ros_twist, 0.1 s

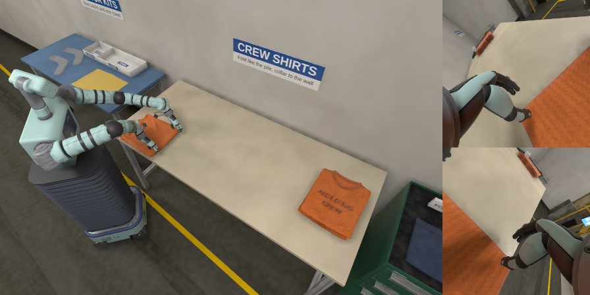R 468 0 57, -2 1 -100, 68 -73 -2, 45, tips 13 11 105, 18 68 106, 4 69 105. L 634 145 56, -1 1 -100, -65 76 2, 44, tips 13 -12 105, 18 -68 105, 4 -69 105. Base. Camera 698 -1112 1317, 12 63 -77, 97 -23 -3

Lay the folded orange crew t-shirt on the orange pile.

right_twist: {linear: {x: -0.005, y: 0.005, z: -0.030}, angular: {x: 0.11, y: 0.12, z: 0.00}}
right_gripper: {position: 0.036}
right_thumb: {thumb_x: 0.005, thumb_y: 0.089, thumb_z: -0.015}
right_index: {index_x: 0.000, index_y: -0.054, index_z: -0.010}
right_middle: {middle_x: 0.000, middle_y: -0.039, middle_z: -0.005}
left_twist: {linear: {x: -0.003, y: 0.007, z: -0.033}, angular: {x: 0.11, y: 0.11, z: -0.01}}
left_gripper: {position: 0.033}
left_thumb: {thumb_x: 0.005, thumb_y: -0.102, thumb_z: -0.014}
left_index: {index_x: 0.000, index_y: 0.068, index_z: -0.010}
left_middle: {middle_x: 0.000, middle_y: 0.034, middle_z: -0.005}
cmd_vel: {linear: {x: 0.000, y: 0.000}, angular: {z: 0.00}}
